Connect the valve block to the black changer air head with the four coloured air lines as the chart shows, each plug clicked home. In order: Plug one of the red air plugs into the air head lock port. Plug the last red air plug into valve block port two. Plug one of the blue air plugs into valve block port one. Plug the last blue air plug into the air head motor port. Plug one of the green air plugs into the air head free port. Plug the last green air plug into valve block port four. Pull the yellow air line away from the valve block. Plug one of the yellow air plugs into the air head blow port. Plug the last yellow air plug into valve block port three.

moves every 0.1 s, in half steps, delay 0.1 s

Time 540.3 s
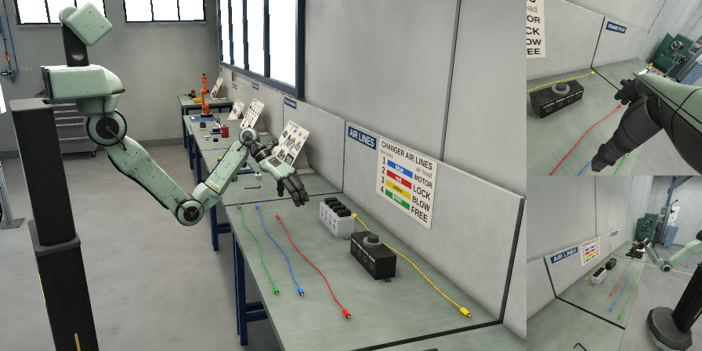C519 R524641610528596503558486420115t519487648i527625649m505626650r484626645e430649601

hold
E493493
E479480
E468470
E471473
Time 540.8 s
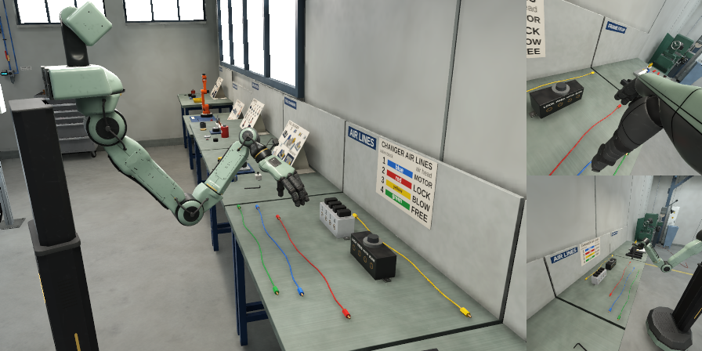C519 R524641610528596503558486420115t519487648i527625649m505626650r484626645e430649601

hold
hold
hold
hold
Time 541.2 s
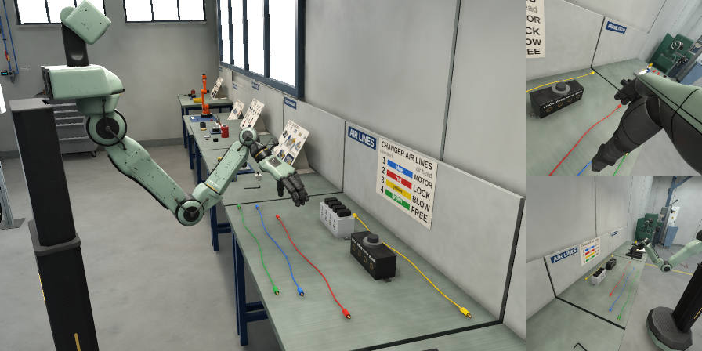C519 R524641610528596503558486420115t519487648i527625649m505626650r484626645e430649601

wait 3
B503500502
B511500506
B521500511
B531500515
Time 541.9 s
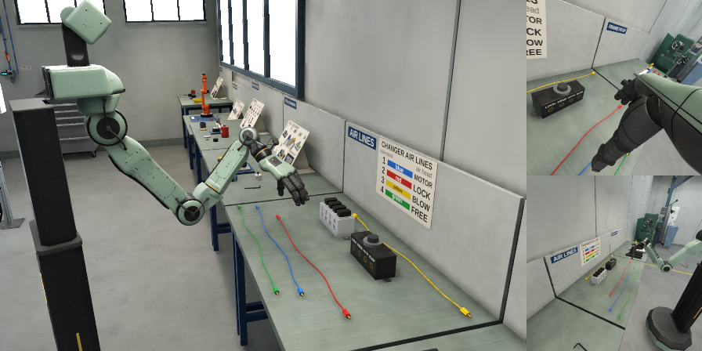C519 R525641612528596504559486420115t519487648i527625649m505626650r484626645e431649603

B540501520
B547501524
R500502504 B552501525
R499500502 B556501528
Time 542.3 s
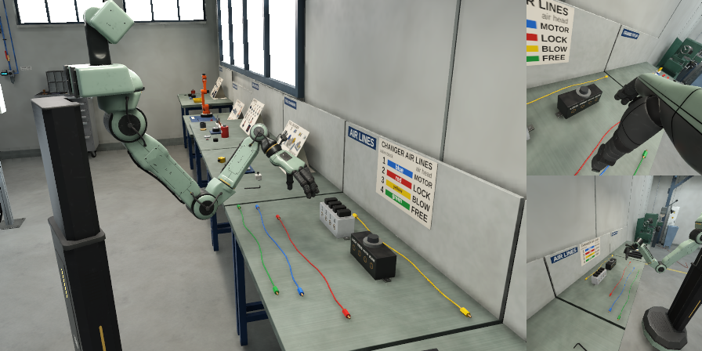C519 R537641631528596505563486424115t519487648i527625649m505626650r484626645e443649616

B558502530
B558502530
B557502527
B554501525
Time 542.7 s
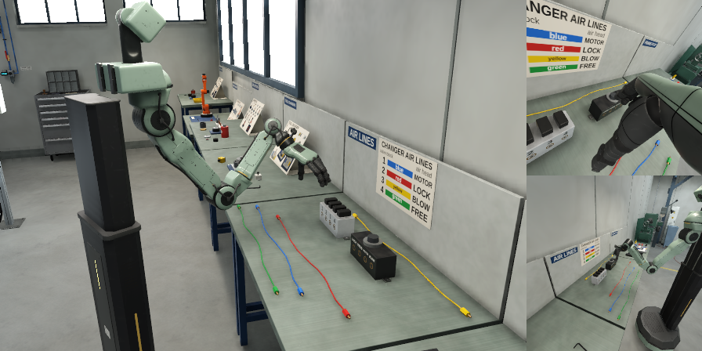C519 R551642662527596508570486430115t519487648i527625649m505626650r484626645e459649638

B549501523
B542501522
B534501518
B525501512
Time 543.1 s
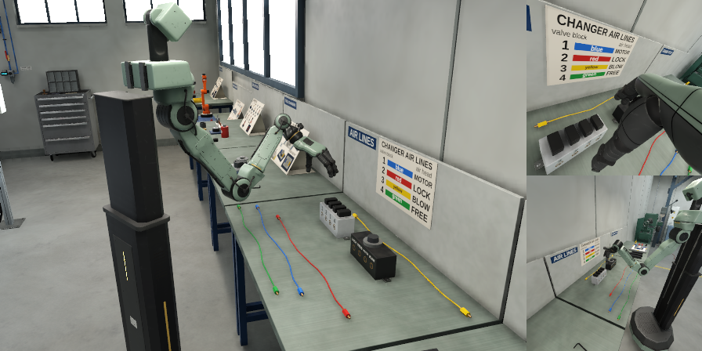C519 R561642688526596509575486435115t519487648i527625649m505626650r484626645e471649657

B515500506
hold
hold
hold
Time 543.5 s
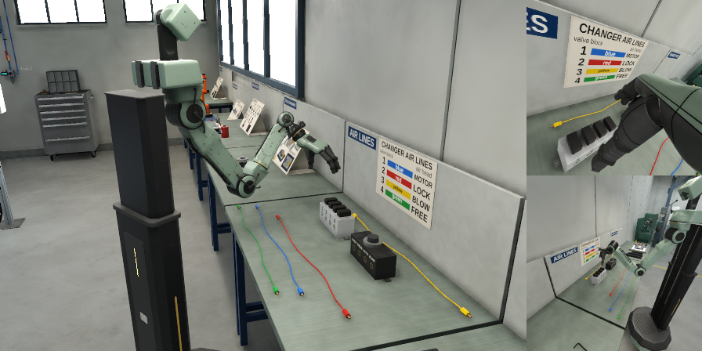C519 R564642697526596510577486437115t519487648i527625649m505626650r484626645e475649664

hold
hold
hold
hold
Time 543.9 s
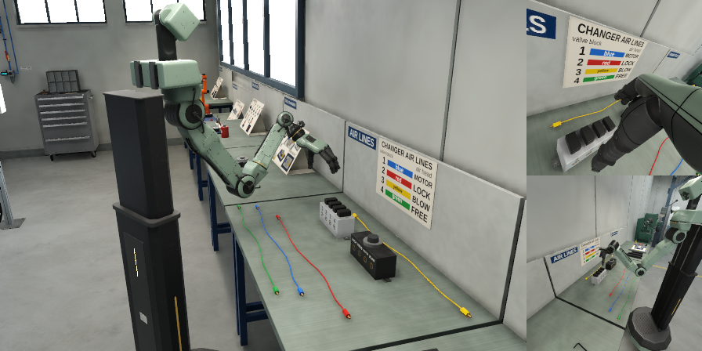C519 R564641696526596510577486437115t519487648i527625649m505626650r484626645e475649664

R500498497
hold
hold
E497500
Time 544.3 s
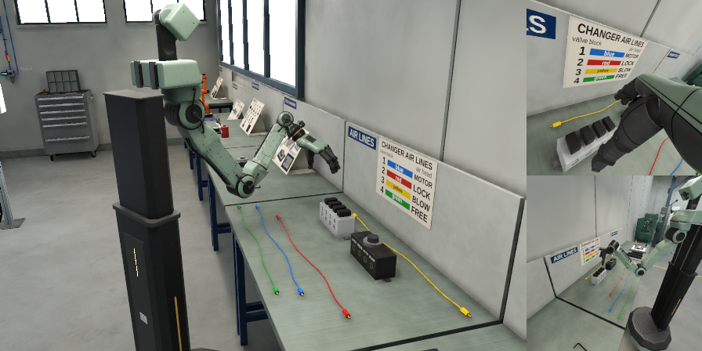C519 R564641696526596510577486437115t519487648i527625649m505626650r484626645e475649664

E479500
E450500
E423500
E412500
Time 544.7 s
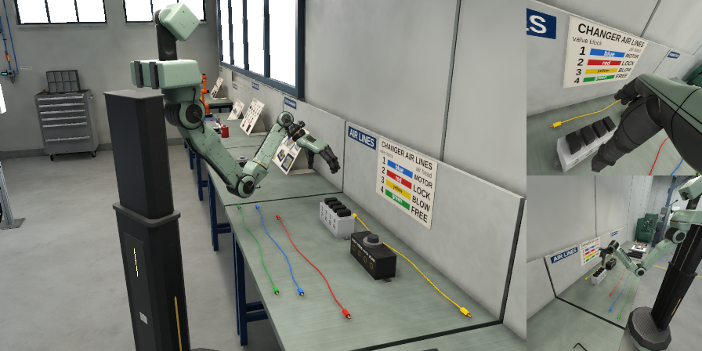C519 R564641697526596510577486437115t519487648i527625649m505626650r484626645e475649664

E423500
E451500
hold
hold
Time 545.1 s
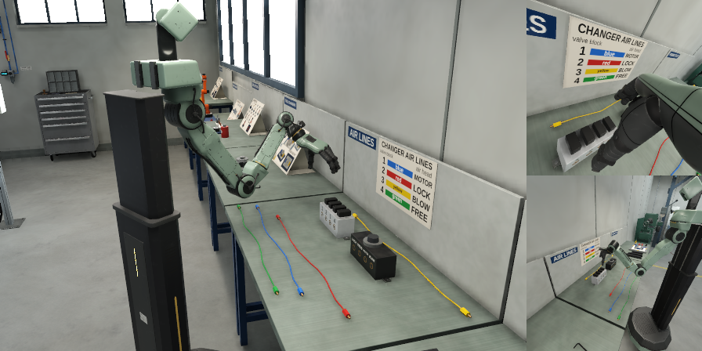C519 R564641697526596510577486437115t519487648i527625649m505626650r484626645e475649664

hold
hold
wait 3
Ri498500500m500490500r500497500
Ri496500500m500464493r500471500
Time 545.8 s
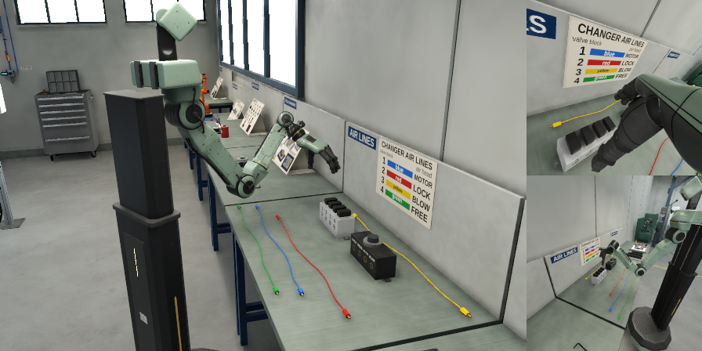C519 R564641696526596510577486437115t519487648i527625649m505626650r484626645e475649664

Ri494500499m501437469r501436480
Ri494500499m502441451r502430450
Rm504465449r503454442
Rr502484456
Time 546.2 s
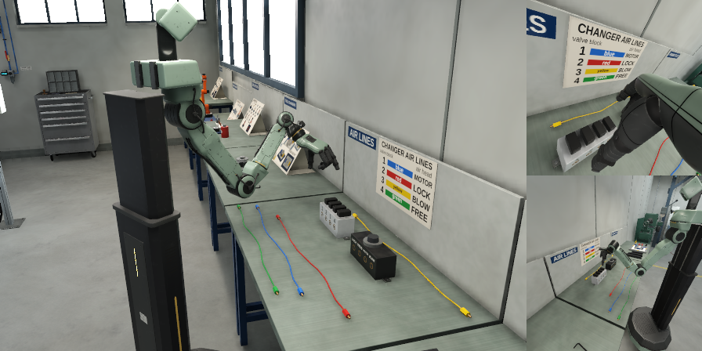C519 R564641697526596510577486437085t519487647i521625648m507558611r485554612e475649664

hold
Rm500499496r500500491
hold
hold
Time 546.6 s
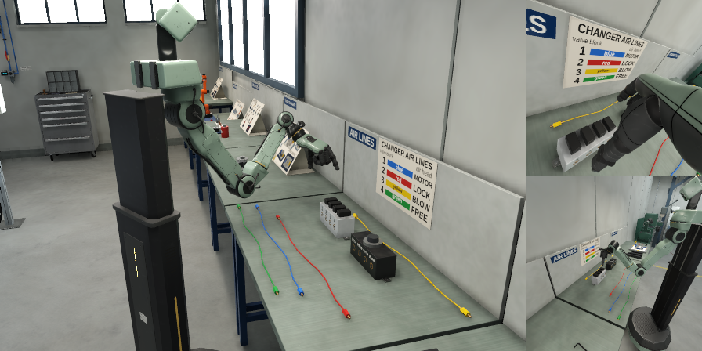C519 R564641697526596510577486437083t520487647i520625648m508553590r487548581e475649664

R501506484503502497500t500502501i500491502
R501514465503504495500t500506501i500487502
R502524443506504491500t500509501i500485501
R506530426509506488500t500511501i500488500
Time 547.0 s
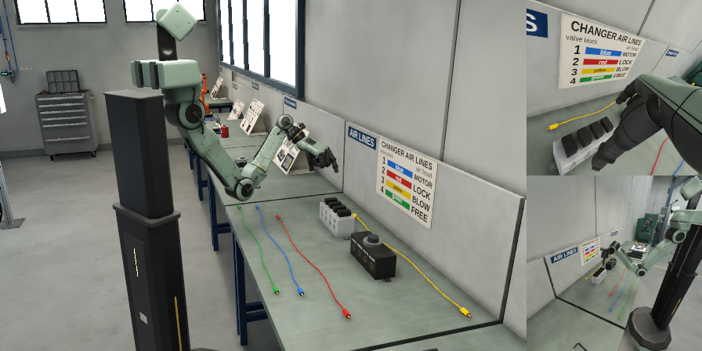C519 R564643692529595512575485436075t520490648i520614650m508552589r486548579e473651661

R504536413510508484500t500509501i500490500
R505538407510508482500t500506499i500490494
R506540405508508483500t500505499i501489489
R506540405508508483500t500507499i502490484
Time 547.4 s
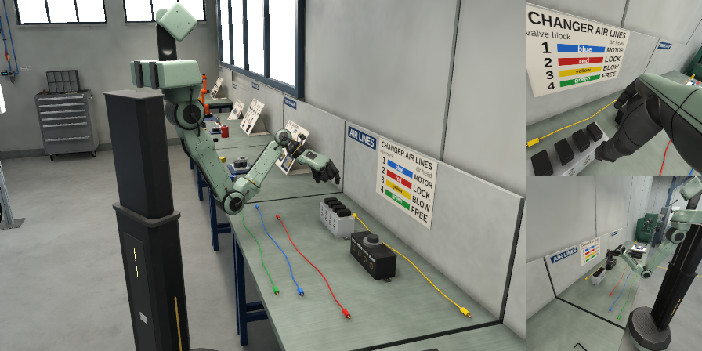C519 R567651672541590517569482430055t520501649i520599647m508552589r486548579e464660647

R505542407508510483500t500509499i502491486
R505542407505510485500t500509495i502491491
R505544409505510487500t500510489i501491497
R507546409504510489500t501511483i500497499
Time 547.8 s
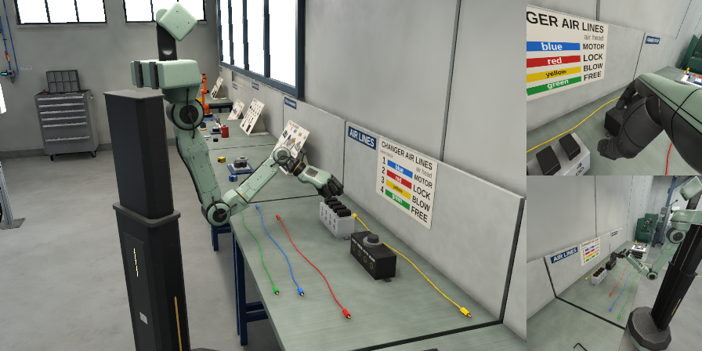C519 R569660651551584519563478425038t520512646i522587630m508552589r486548579e451665634

R507548411504510491500t502511484i500497500
R507550411504510493500t502510490
R506552413501510494500t500503500i500499500
R506554413501510496500t500502502i501494498m500500499r500500499
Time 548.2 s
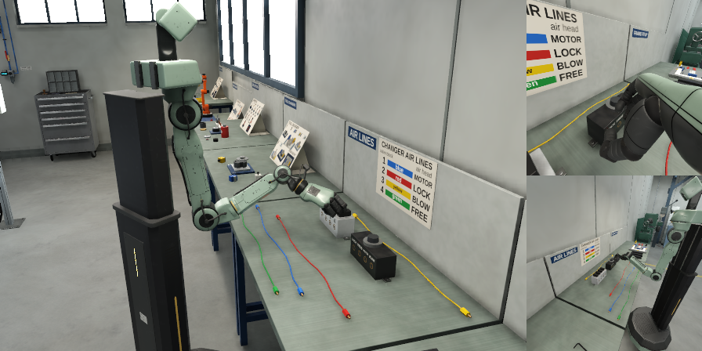C519 R571669634557580519557478421024t522525630i523583630m508552589r486548579e441667627

R506554413500512498500t500496499i500499500m500500501r500500501
R506554415500512498500t501500497r500500501
R506554415500512498500t501503497m500500501r500500501
R506554415502512500500t500504499
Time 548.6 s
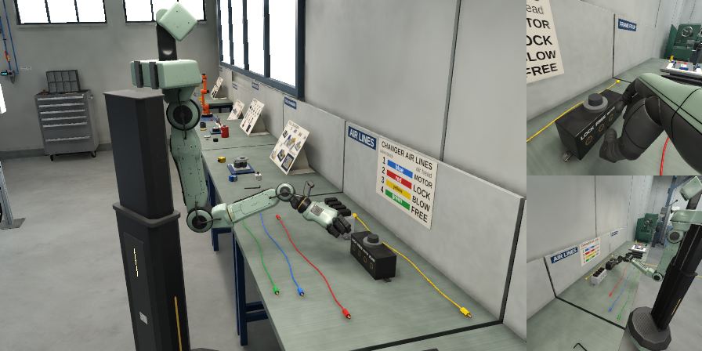C519 R573683613560578515549478416023t522525629i523581630m508552590r486548580e437667625

R506550424502510500500t500505500i500501500
R506546432500508500500t500505499i501495498m500500498r500500498
R505534448498508500500t500501500i500501500m500500499r500500499
R503522466498506500500t500501500
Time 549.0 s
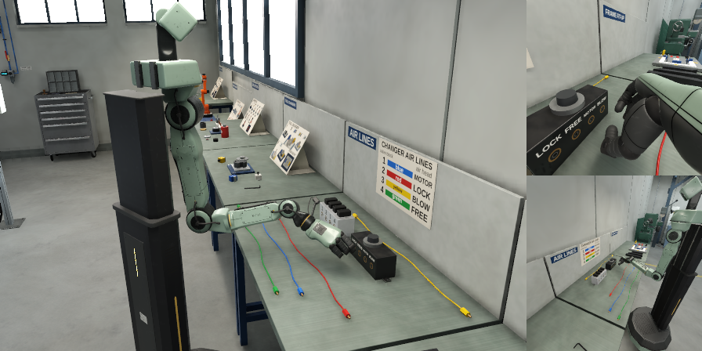C519 R574693596561578513544480412016t522531628i523579629m508552589r486548579e438667624

R501510484t500499501m500500501r500500501
R501502496
hold
hold
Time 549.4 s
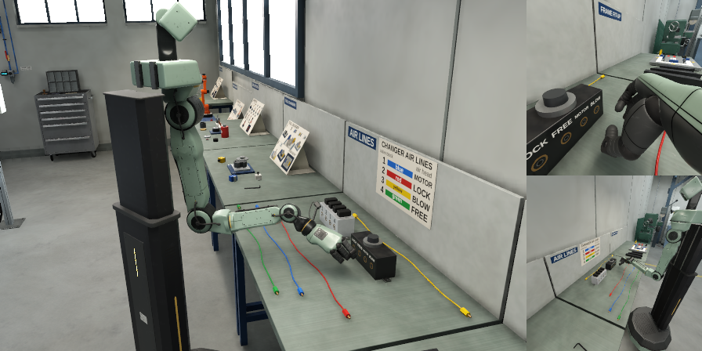C519 R575695593562578511542479412018t522531629i523582630m508552590r486548580e439667624

R500500492502506500500
R497502483502512502500
R493502474501520504500
R491502467501526504500
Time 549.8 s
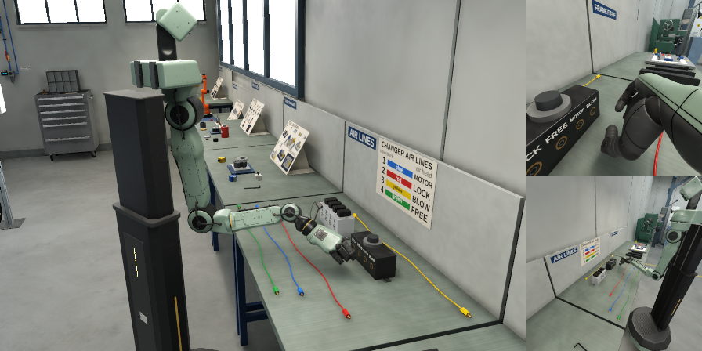C519 R574695590561579508537480409018t522531629i523582630m508552590r486548580e440667624

R490502461503532505500
R489502457503534507500
R489502457503534507500
R489504455503536507500
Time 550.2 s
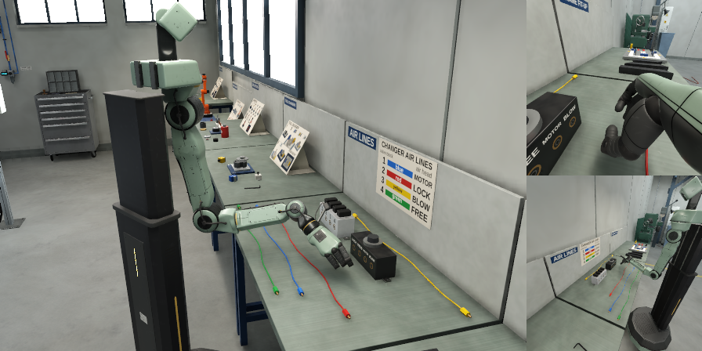C519 R572696581558581495515483402018t522531629i523582630m508552590r486548580e445667623

R489502455503536505500
R489502455505534505500
R489504457505534505500
R489506455505536505500
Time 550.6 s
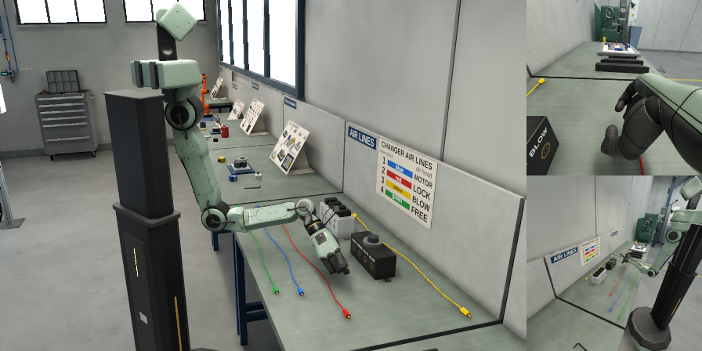C519 R569697570553583483489487401018t522531629i523582630m508552590r486548580e453665622

R489508455505536505500
R489510455505534505500
R491512455505534505500
R489512455505534503500
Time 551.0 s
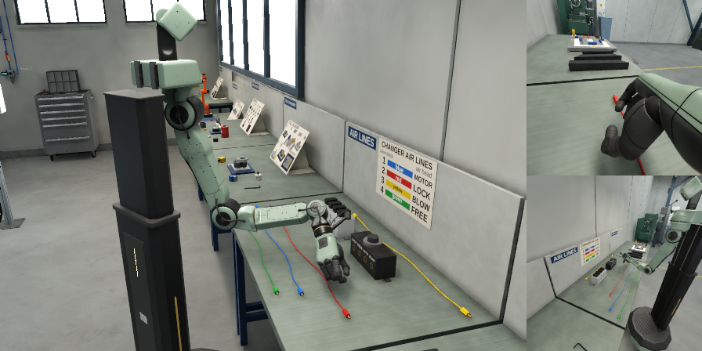C519 R567699559544586473463490407018t522530629i523582630m508552590r486548580e463662619

R489512455505534503500
R489514455507534504500
R489514455507536504500
R489514455506534501500
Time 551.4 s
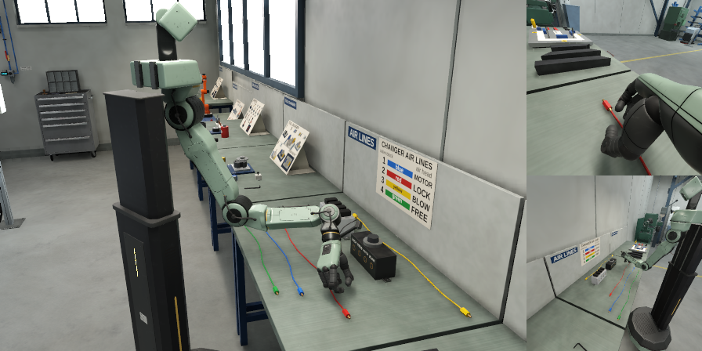C519 R564702549535588467440494420018t522530629i523582630m508552590r486548580e474657615

R490512459506530501500
R491510463506528501500
R494506472504522501500
R495504483502514500500
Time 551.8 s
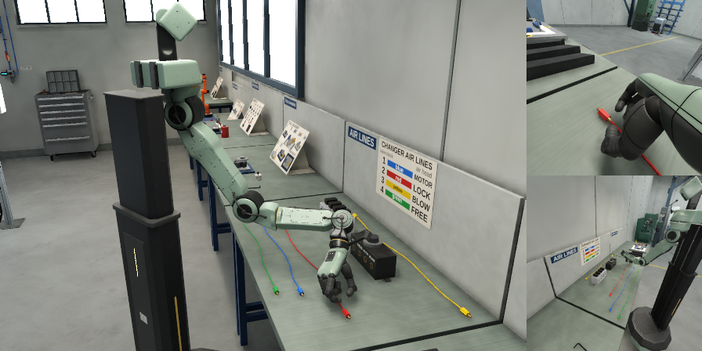C519 R562705540526589464424496435018t522530629i523582630m508552590r486548580e485651609

R496502491
hold
hold
hold
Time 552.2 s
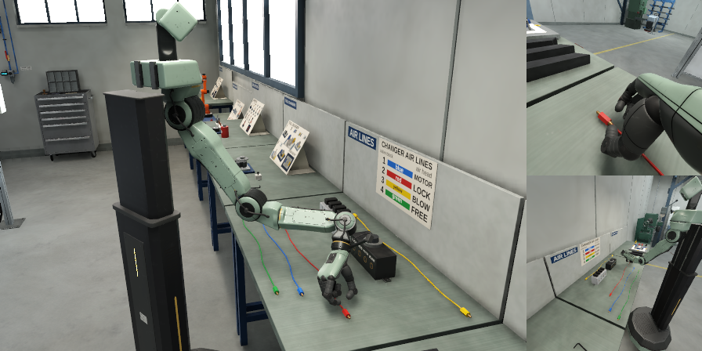C519 R561706538525590463421496439018t522530629i523582630m508552590r486548580e488648607

R502508490502500500500
R504518480502502500500
R505528478
R504534482
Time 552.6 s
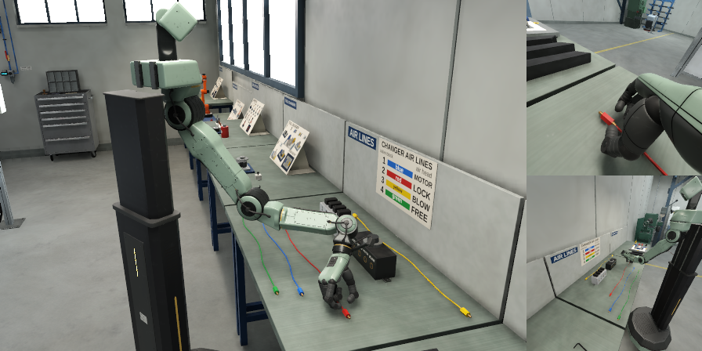C519 R562708535524590464421497439018t522530629i523582630m508552590r486548580e489647605

R501530488
R499522494
R500512498
hold
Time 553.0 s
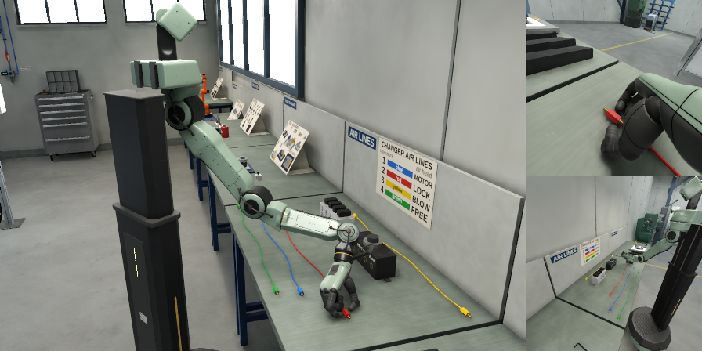C519 R563714533525590464421497439017t523531628i523582630m508552590r486548580e492644603

R498508500t499503501i500497500
Rt499504501i500495500
hold
Ri500495500
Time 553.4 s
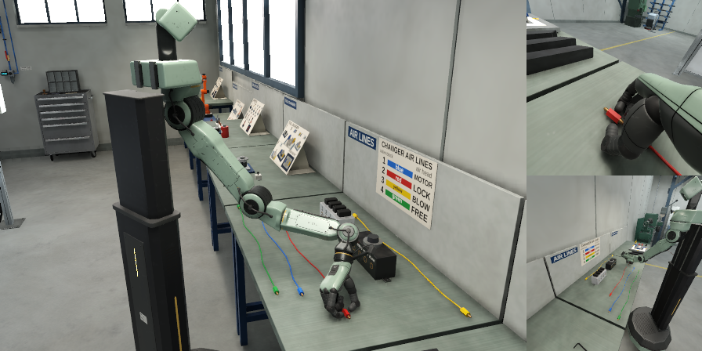C519 R563714533525590464421497439013t523533628i523579630m508552590r486548580e492644603

Ri501495500
Rt499502500i501495500
Rt499503500i501495500
Ri500495500
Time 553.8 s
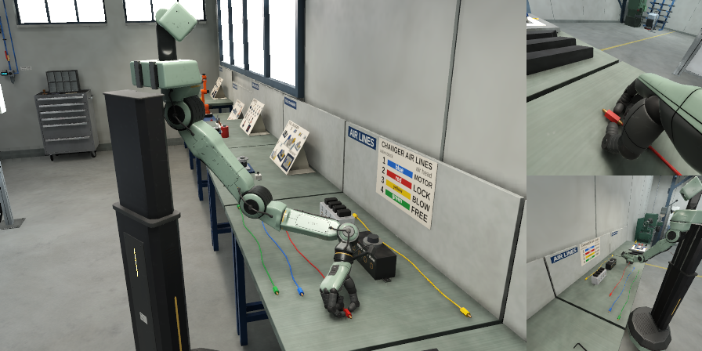C519 R563714533525590464421497439009t523535628i524574631m508552590r486548580e492644603

Rt499503501i500498500
Rt500505499i501494497m500500498r500500499
Rt500512495i502488493m500499496r500500496
Rt501518491i504482489
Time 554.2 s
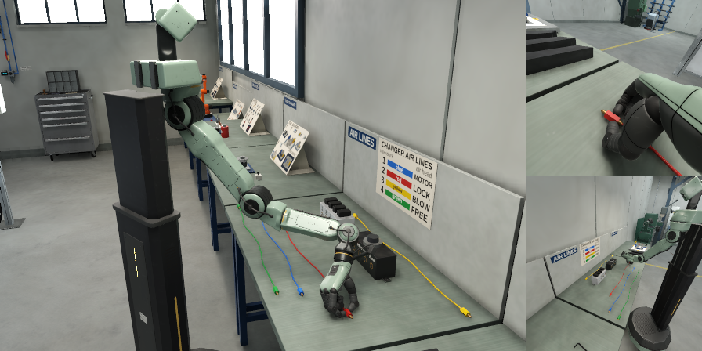C519 R563714533525590464421497439005t524538628i524571630m508552589r486548579e492644603

Rt501516492i503485491m500500496r500500496
Rt501515494i503487493m500500496r500500497
Rt501514495i503487494m500500496r500500497
Rm500500496r500501497
